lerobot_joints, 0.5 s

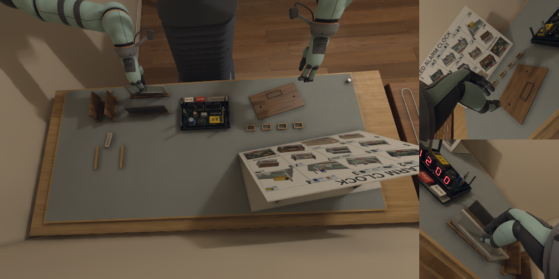R joints 66 72 -70 135 65 -91 113, 442 -195 80, 0 0 -100, 100 0 0, 1, tips 13 32 105, 17 46 106, 4 46 105. L joints 87 99 -90 128 72 -52 75, 466 321 135, 0 0 -100, -100 8 0, 21, tips 13 -23 105, 18 -56 106, 3 -56 105. Torso joints 216. Base. Camera 813 46 682, -27 -3 -96, 5 100 -5
{"right_j1.pos": 66.3, "right_j2.pos": 71.8, "right_j3.pos": -69.7, "right_j4.pos": 134.9, "right_j5.pos": 65.0, "right_j6.pos": -91.0, "right_j7.pos": 113.0, "right_grip.pos": 1, "right_thumb_x.pos": 13.0, "right_thumb_y.pos": 32.4, "right_thumb_z.pos": 104.5, "right_index_x.pos": 17.1, "right_index_y.pos": 45.8, "right_index_z.pos": 105.5, "right_middle_x.pos": 3.9, "right_middle_y.pos": 45.7, "right_middle_z.pos": 105.4, "left_j1.pos": 87.2, "left_j2.pos": 99.1, "left_j3.pos": -90.5, "left_j4.pos": 128.2, "left_j5.pos": 72.4, "left_j6.pos": -52.4, "left_j7.pos": 75.2, "left_grip.pos": 26, "left_thumb_x.pos": 12.7, "left_thumb_y.pos": -22.8, "left_thumb_z.pos": 104.5, "left_index_x.pos": 18.1, "left_index_y.pos": -56.1, "left_index_z.pos": 105.8, "left_middle_x.pos": 3.2, "left_middle_y.pos": -55.8, "left_middle_z.pos": 104.9, "t1.pos": 215.6, "forward.pos": 0.0, "left.pos": 0.0, "turn_left.pos": 0.0}

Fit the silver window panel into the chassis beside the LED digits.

{"right_j1.pos": 72.7, "right_j2.pos": 66.8, "right_j3.pos": -69.2, "right_j4.pos": 135.0, "right_j5.pos": 73.5, "right_j6.pos": -99.3, "right_j7.pos": 118.5, "right_grip.pos": 0, "right_thumb_x.pos": 13.8, "right_thumb_y.pos": 42.0, "right_thumb_z.pos": 101.6, "right_index_x.pos": 16.8, "right_index_y.pos": 39.7, "right_index_z.pos": 103.4, "right_middle_x.pos": 3.2, "right_middle_y.pos": 42.4, "right_middle_z.pos": 103.6, "left_j1.pos": 87.2, "left_j2.pos": 99.1, "left_j3.pos": -90.5, "left_j4.pos": 128.1, "left_j5.pos": 72.4, "left_j6.pos": -52.4, "left_j7.pos": 75.2, "left_grip.pos": 25, "left_thumb_x.pos": 12.9, "left_thumb_y.pos": -22.9, "left_thumb_z.pos": 104.5, "left_index_x.pos": 17.8, "left_index_y.pos": -56.8, "left_index_z.pos": 105.7, "left_middle_x.pos": 3.1, "left_middle_y.pos": -55.9, "left_middle_z.pos": 104.8, "t1.pos": 215.6, "forward.pos": 0.1, "left.pos": 0.0, "turn_left.pos": 0.0}
